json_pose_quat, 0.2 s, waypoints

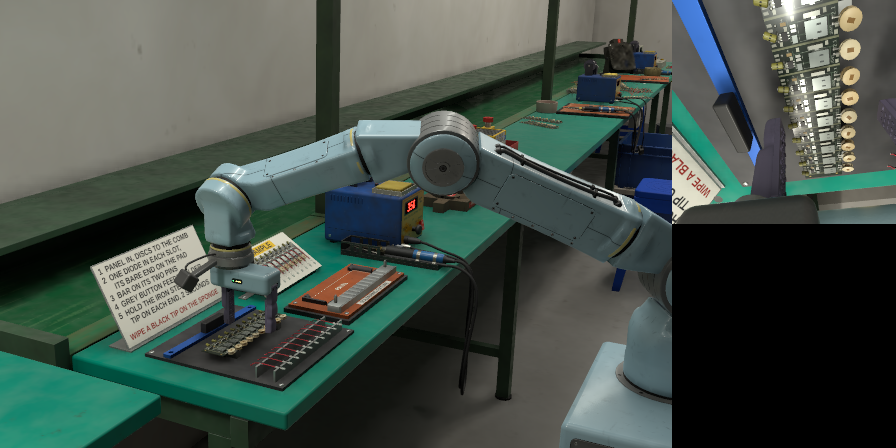R 692 257 36, 1 -1 -100, -100 0 -1, 64. Base. Camera -7 1282 546, 43 -86 -28, -89 -45 1
{"arm": {"position": [0.692, 0.257, 0.036], "rotation": [0.000, 0.707, -0.707, 0.004], "gripper": 0.064}, "base": [0.000, 0.000, 0.000]}

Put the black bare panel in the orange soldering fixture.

{"arm": {"position": [0.689, 0.257, 0.029]}}
